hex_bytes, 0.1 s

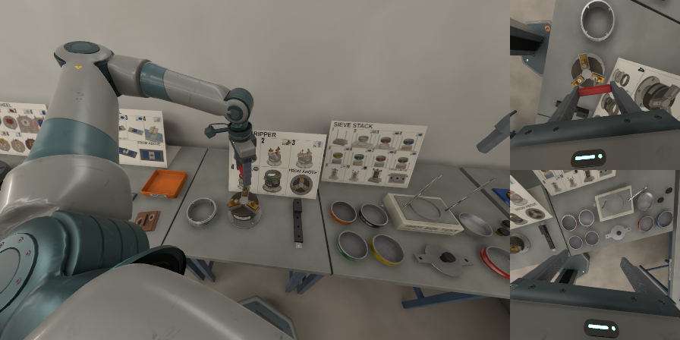R 517 209 233, 0 100 0, 87 0 -49, 128. L -43 459 418, 0 100 0, -37 0 93, 74. Base. Camera 682, 0 72 69, 100 0 0

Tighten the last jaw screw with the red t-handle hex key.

8008008008008008000007FF8007FB80380456E802800800800
